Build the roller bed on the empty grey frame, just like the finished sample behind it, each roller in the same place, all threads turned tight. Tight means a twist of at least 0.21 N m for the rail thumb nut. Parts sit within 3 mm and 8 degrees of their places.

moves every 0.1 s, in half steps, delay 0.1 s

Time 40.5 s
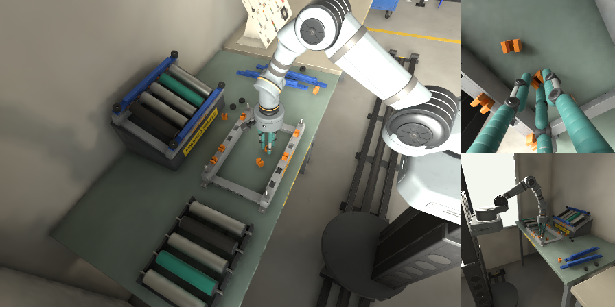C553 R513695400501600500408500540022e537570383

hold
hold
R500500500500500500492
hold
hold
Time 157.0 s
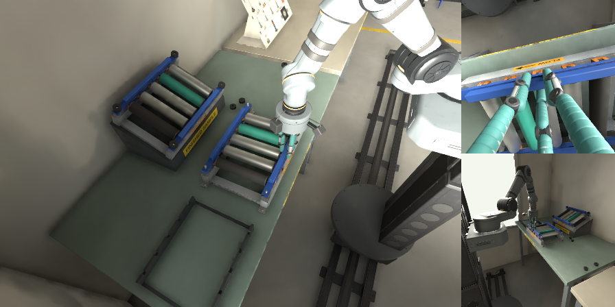C553 R528679383500600500503500400025e559555388

R500506500
R500504500500498500500
R500502500
hold
hold
R500500500500500500500
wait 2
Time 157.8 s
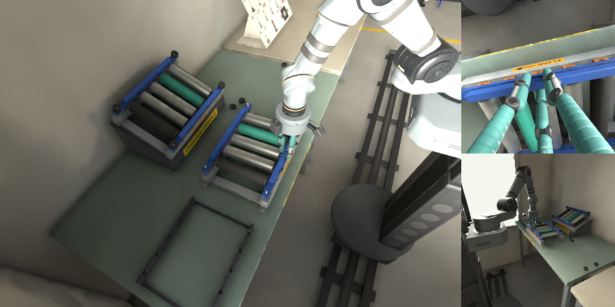C553 R528680383500600500504500400025e558556388

hold
R500500500500500500511
hold
hold
hold
hold
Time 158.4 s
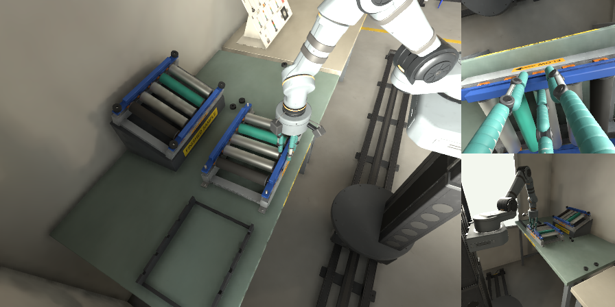C553 R528680383500600500504500400036e559556388

hold
R500492500
R500474500
R496462513500500500505
R484464541501500501500
R473474572503500503500
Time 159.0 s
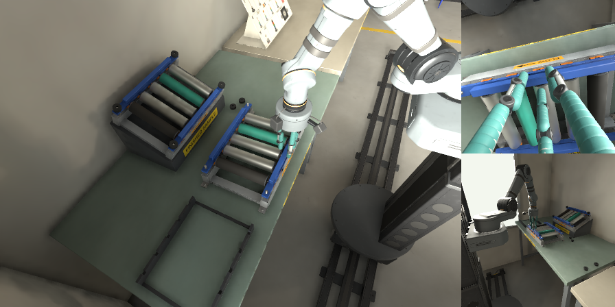C553 R528675383499600500504500400036e561553389

R464490592503500503500
R460500602
R460504604503500503500
R462504604503500506500
R461502603503500506500
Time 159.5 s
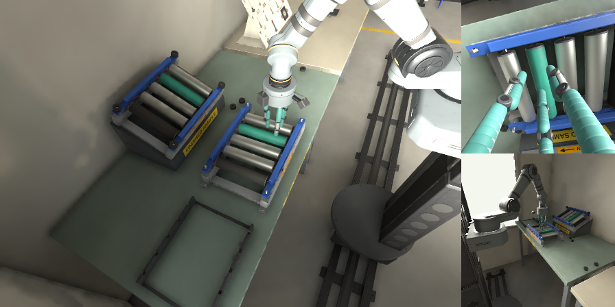C553 R518672408497600502504502400041e560555404

R461502603
R461504603503500503500
R461504603503500506500
R461502603503500506500
R461502603503500506500
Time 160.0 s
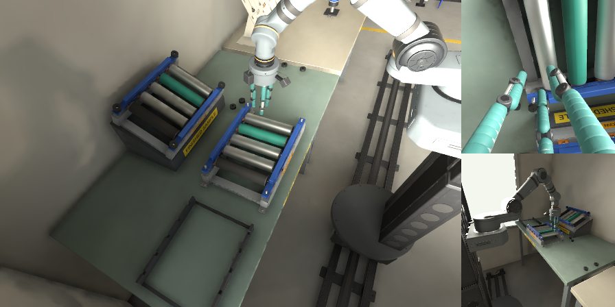C553 R507673436494600504504504400041e556562422

R458506603503500506500
R458510603503500506500
R460518599504500504500
R463532585504500504500
R471554556503500506500
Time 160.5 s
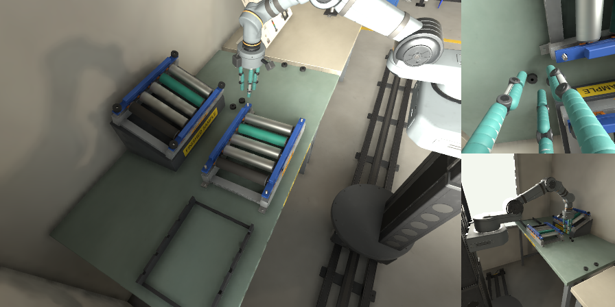C553 R496676464491599505504506400041e552577439

R480564528503500506500
R486554511
R491532503
R494514500
hold
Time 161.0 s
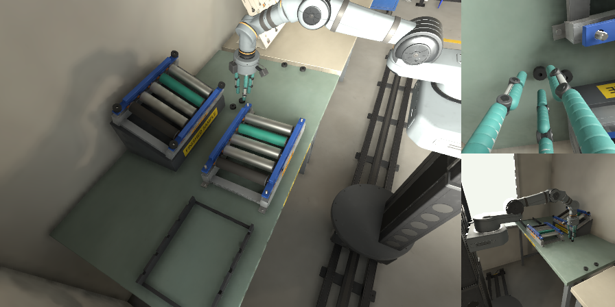C553 R492689473488599507504507400041e549592444

hold
hold
hold
R494520500
R489542500499500501494
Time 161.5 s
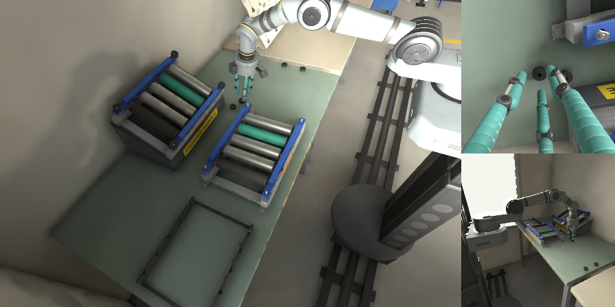C553 R491690473488599507504508400041e549593444

R489544503
R493532504
R496516501
R499506499
hold
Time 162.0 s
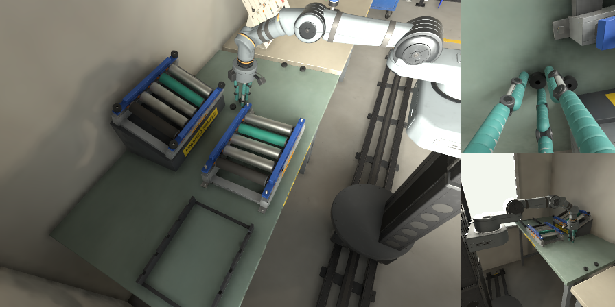C553 R489698473487599506504507400035e548603445

R500500500500500500486
hold
hold
hold
hold
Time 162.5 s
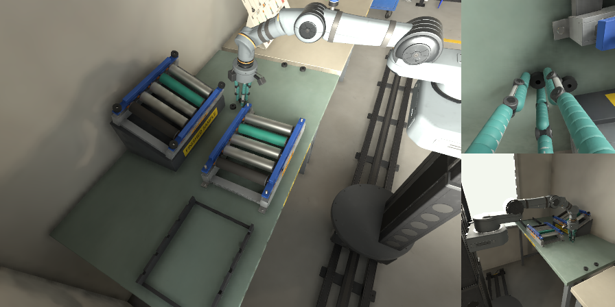C553 R489698473487599506504507400028e548603445

hold
hold
R500500500500500500490
hold
hold
hold
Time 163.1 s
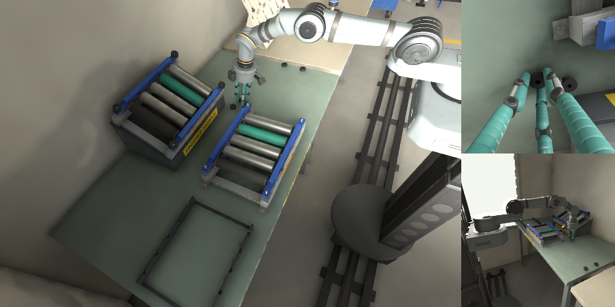C553 R489698473487599506504507400028e548603445

hold
R501482496
R504460487501502499500
R509438466500502497500
R512426446499500496500
R513424436499500493500
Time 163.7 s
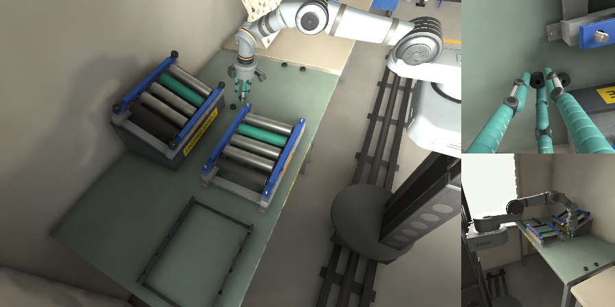C553 R490691470488599507503507400028e548593443

R512430432499502493500
R512438435499502493500
R512448444
R507470459499500496500
R504492476
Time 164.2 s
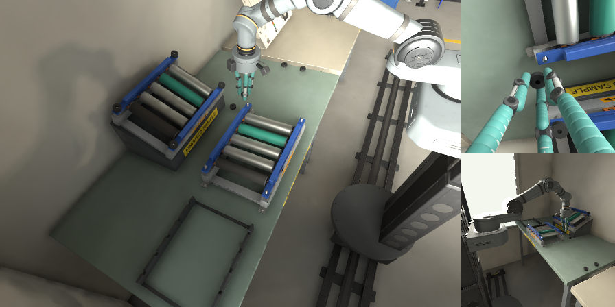C553 R493672452492599506502506400028e550574431

R500502489
R499502496499500499500
R500500500
hold
hold
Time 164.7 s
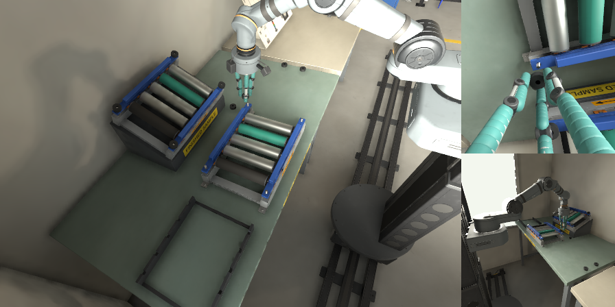C553 R494671449494600505503506400028e550574429

hold
hold
R501502499
R503504497
R501508496
R501508496501500501500
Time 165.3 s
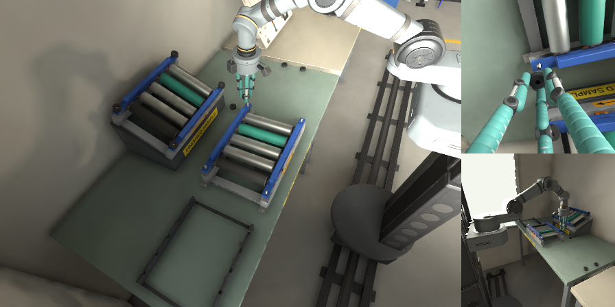C553 R494672449494600505502506400028e550574429

R503508497
R503508497
R504510496
R504510496
R503508497
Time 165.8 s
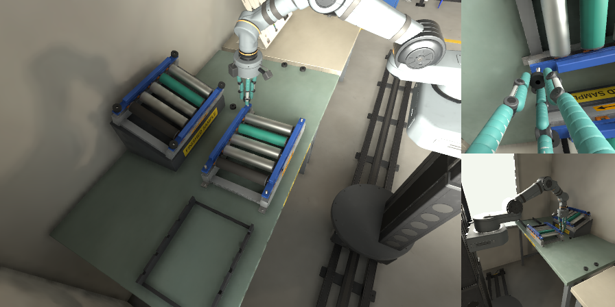C553 R495675448493600506502506400028e550573429

R501508496
R503508497
R501508499
R500510500
R500510500
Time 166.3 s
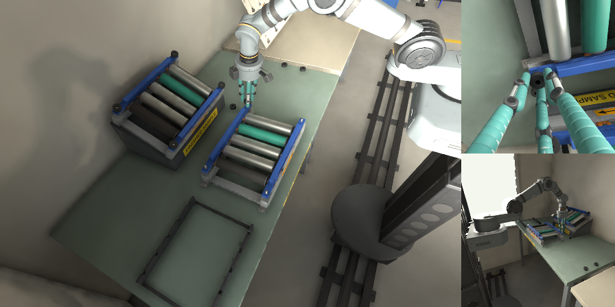C553 R496677447493600506502506400028e550574428

R500510500
R500510500
hold
hold
R500500500
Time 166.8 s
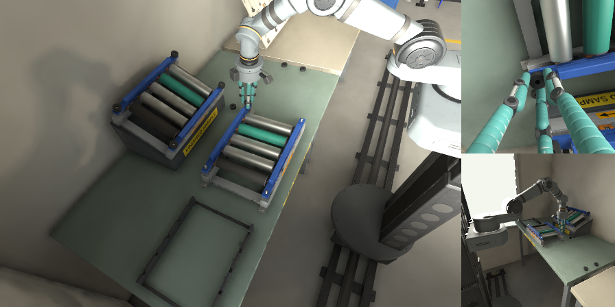C553 R496679447493600506502506400027e549575428

hold
hold
hold
R500500500500500500510
R500500500500500500507
hold
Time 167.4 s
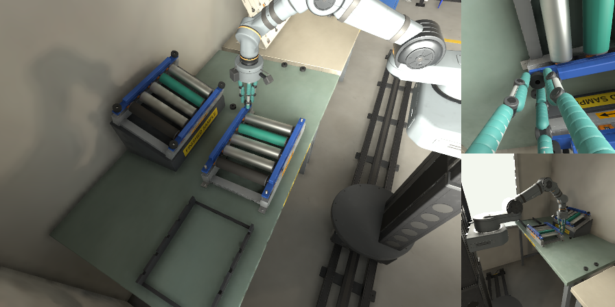C553 R496679447493600506502506400029e549575428

hold
R500498500500496500500
R500492500500486500500
R501488499499470496500
R501488499499448493500
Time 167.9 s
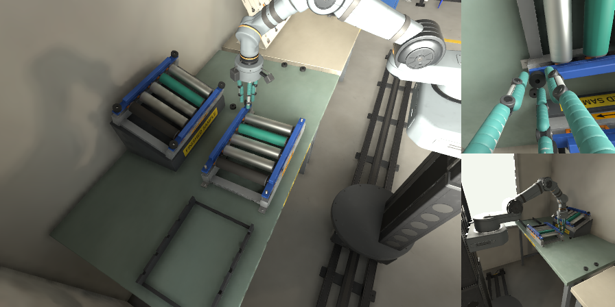C553 R496677447493600505510506401035e550574429

R500492500497434491500
R500494503497434491500
R497494503497444491500
R497496503497460494500
R499498501497476497500
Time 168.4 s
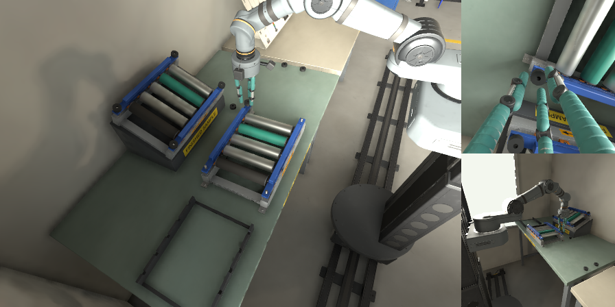C553 R496675447499600501561501420035e549578431

R500500500
R500500500500498500500
hold
hold
R500510497
R500520497
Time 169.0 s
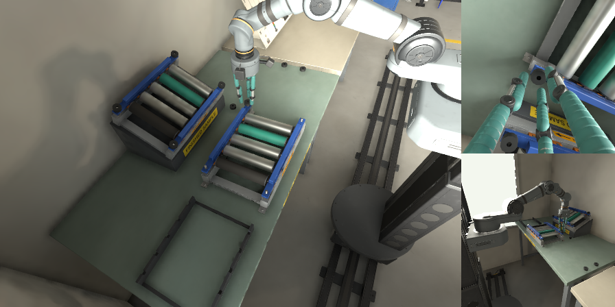C553 R496675448500600500566500425035e548580432

R500520497
R500516500
R500510500
hold
hold
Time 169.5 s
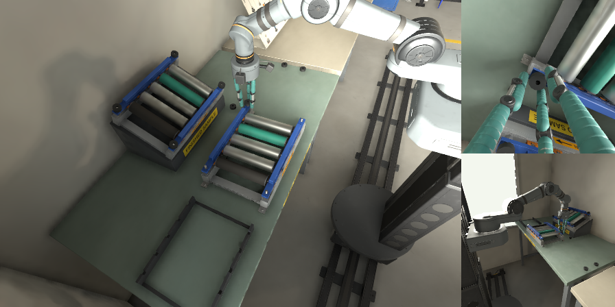C553 R496679447500600500566500425035e548582432

R500498500500500500486
hold
hold
hold
hold
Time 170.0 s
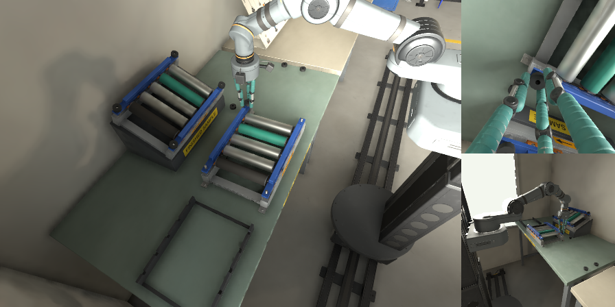C553 R496679447500600500566500425028e548582432

R500500500500500500492
hold
R500502500
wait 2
R500502500500544500500
R500502500500590500500
R500502500500604500500
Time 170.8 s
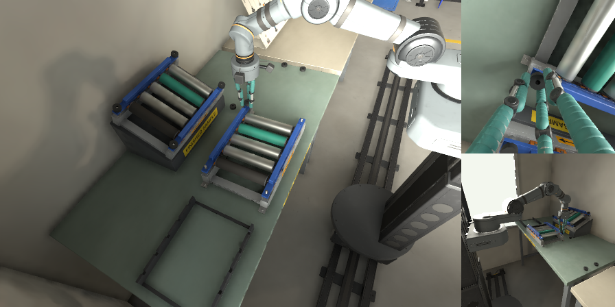C553 R496679447500600500556500417027e547582432

R500502500500606500500
R499502499500608500500
R499502499501608501500
R499502499501606501500
R499504499500606500500
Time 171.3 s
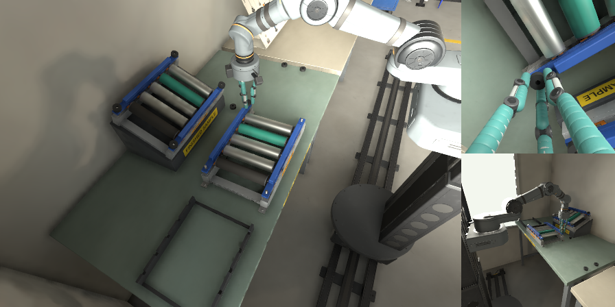C553 R496679447500600500459500409027e547582430

R499504499500606500500
R499504499501608501500
R497504497501606501500
R497504497501606501500
R497504497501606501500
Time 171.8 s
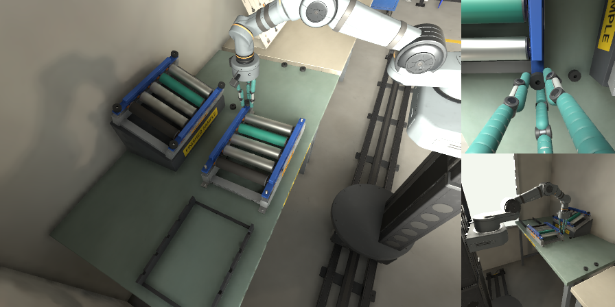C553 R496679447500600500401500486027e546582428

R497504497501608501500
R496504499500606503500
R496504499501606501500
R496504499501606501500
R496504499501606501500
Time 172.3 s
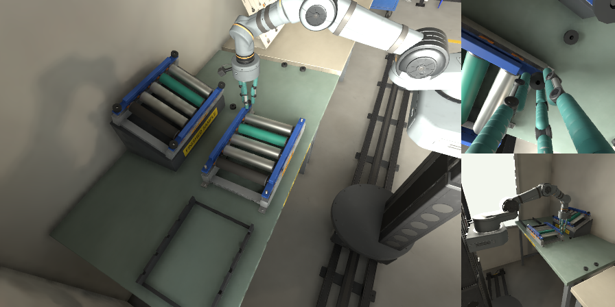C553 R496679447500600500436500577027e546584426

R496504499501608501500
R496504499501600501500
R496504499500562500500
R496504501500520500500
hold
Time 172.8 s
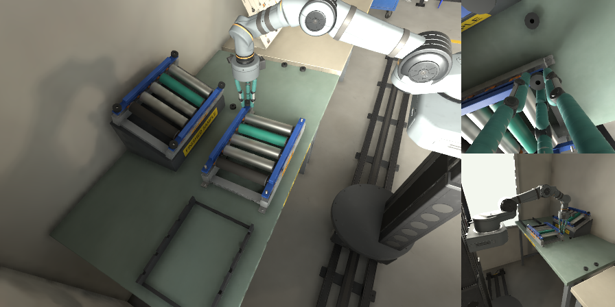C553 R496679447500600500518500598027e546586424

hold
R497502500501496501510
R497500500501488501507
R497500500500452500500
R497500500499414499500
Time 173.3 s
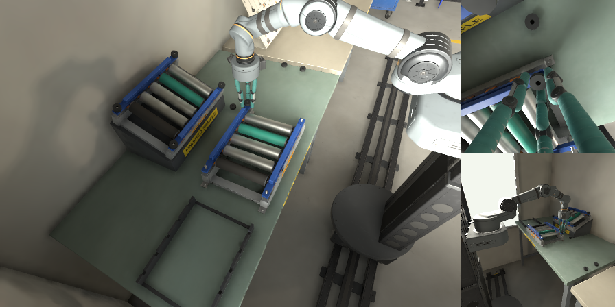C553 R496680447500600501511500599034e546585424

R499500501500396500500
R501500501500394500500
R500498500500394500500
R500498500499394499500
R500500500499394499500
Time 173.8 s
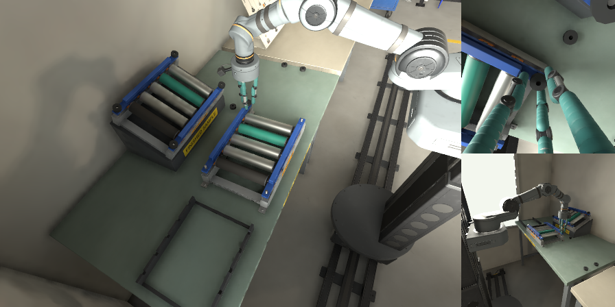C553 R495679447500600501424499565034e546583426

R500502500500394500500
R500500500500394500500
R500500500500394500500
R500500500499394499500
R500500500499394499500
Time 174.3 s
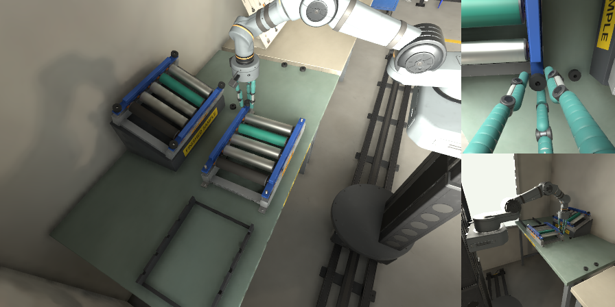C553 R496680447500600501405500470034e546582428

R499500501500394500500
R500500500500394500500
R500500500499394499500
R501500501499396499500
R501500501499394499500
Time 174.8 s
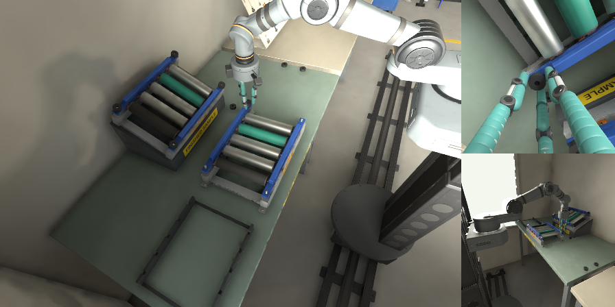C553 R495679447500600500475500403034e547582431

R500500500500392500500
R500500500500394500500
R500500500500394500500
R500500500499394499500
R500500500499394499500
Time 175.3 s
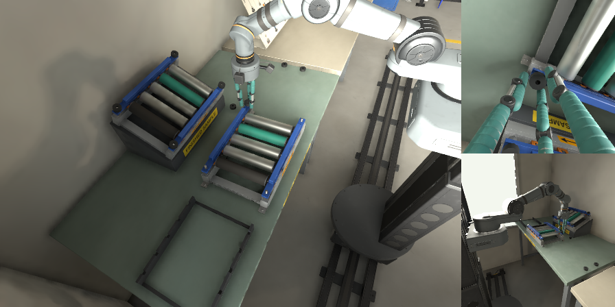C553 R496679447499600500569501427034e548582432

R500500500500394500500
R500500500500394500500
R500500500501394499500
R500500500501402499487
R500502500500440500500
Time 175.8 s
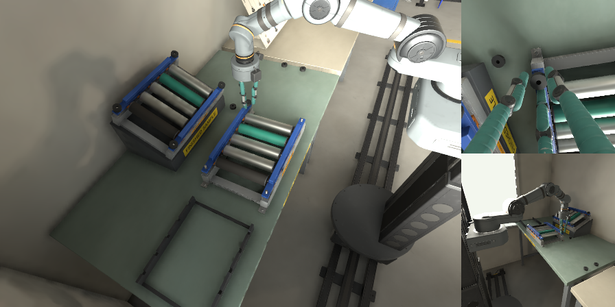C553 R495679447500600501598500518034e548583433

R500500500500488500500
R499500499500546500500
R499500499499590501500
R499500499499608501492
R499500499500610500500
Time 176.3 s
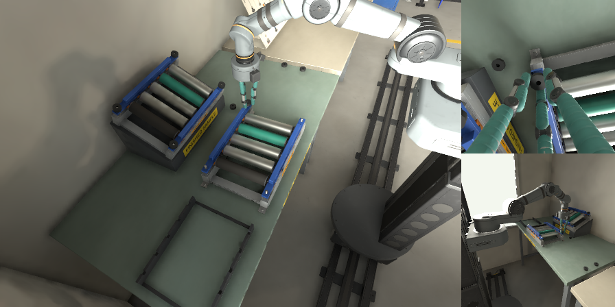C553 R496679447500600500600500491027e548583434

R499500499500610500500
R499500499500610500500
R499500499501610501500
R499500499501610501500
R497500497501610501500
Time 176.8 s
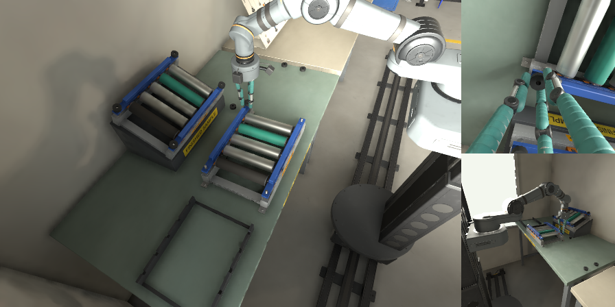C553 R496680447500600500541500409027e548582432

R496500499500608503500
R496500499500610503500
R496500499501608501500
R496500499500608503500
R496500499500608503500
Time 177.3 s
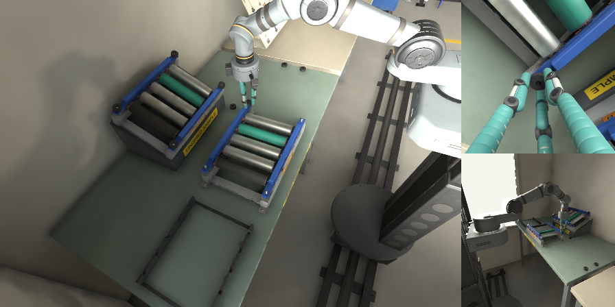C553 R496680447500600500443500418027e547582431

R496500499501610501500
R496500499501610501500
R497500500501610501500
R497500500501610501500e497506483
R497500500501608501500
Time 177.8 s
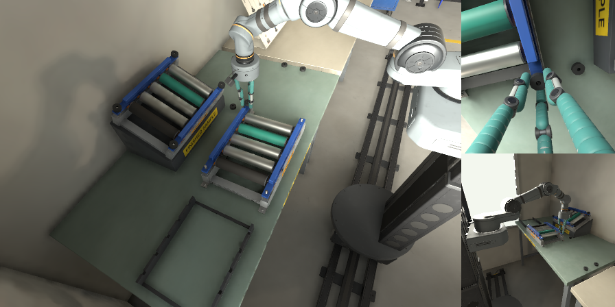C553 R496680447500600499400500509027e546582429

R497500500501610501500
R497500500501610501500
R497500500503610500500
R497500500503610500500
R497500500501610501500
